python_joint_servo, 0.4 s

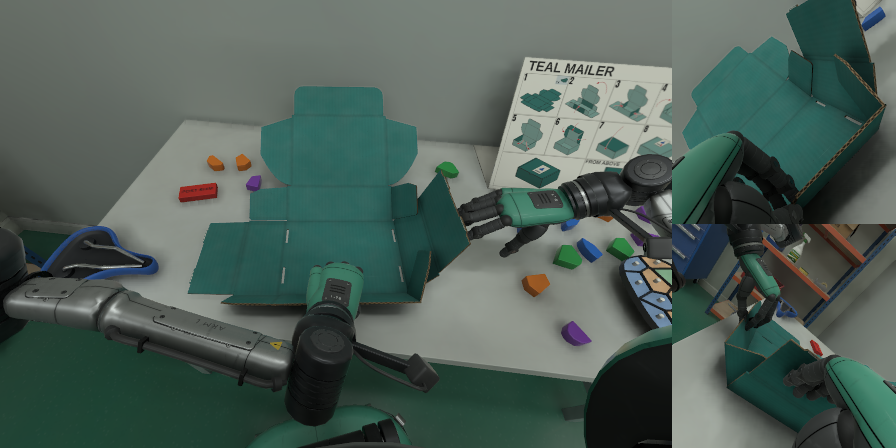R joints -15 50 30 107 110 -88 -76, 351 -344 104, 10 33 -94, 23 91 34, 96, tips 15 -10 124, 21 104 125, 4 99 126, -13 104 122, -28 103 103. L joints 77 17 -109 129 9 -91 94, 322 -88 60, 24 -5 -97, -88 40 -24, 0, tips 17 -38 123, 22 -52 125, 5 -50 123, -12 -45 120, -27 -50 110. Torso joints 242. Base. Head -13 44. Camera 132 -18 508, 61 -16 -78, -22 -97 3
right.servo_j([-0.267, 0.868, 0.522, 1.864, 1.928, -1.536, -1.334])
right.gripper.move(0.096)
right.move_thumb(0.015, -0.010, 0.124)
right.move_index(0.021, 0.104, 0.125)
right.move_middle(0.004, 0.099, 0.126)
right.move_ring(-0.013, 0.104, 0.122)
right.move_little(-0.028, 0.103, 0.103)
left.servo_j([1.347, 0.293, -1.897, 2.249, 0.154, -1.584, 1.648])
left.gripper.move(0.000)
left.move_thumb(0.017, -0.038, 0.123)
left.move_index(0.022, -0.052, 0.125)
left.move_middle(0.005, -0.050, 0.123)
left.move_ring(-0.012, -0.045, 0.120)
left.move_little(-0.027, -0.050, 0.110)
torso.move(0.242)
base.move(0.000, 0.000, 0.000)
head.move(-0.225, 0.767)

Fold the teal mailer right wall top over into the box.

right.servo_j([-0.074, 0.815, 0.343, 1.776, 2.063, -1.510, -1.371])
right.gripper.move(0.089)
right.move_thumb(0.015, -0.006, 0.124)
right.move_index(0.021, 0.099, 0.125)
right.move_middle(0.004, 0.099, 0.125)
right.move_ring(-0.013, 0.100, 0.122)
right.move_little(-0.029, 0.102, 0.103)
left.servo_j([1.389, 0.306, -1.692, 2.109, 0.618, -1.471, 1.481])
left.move_thumb(0.019, -0.074, 0.102)
left.move_index(0.019, -0.032, 0.115)
left.move_middle(0.005, -0.042, 0.119)
left.move_ring(-0.012, -0.044, 0.119)
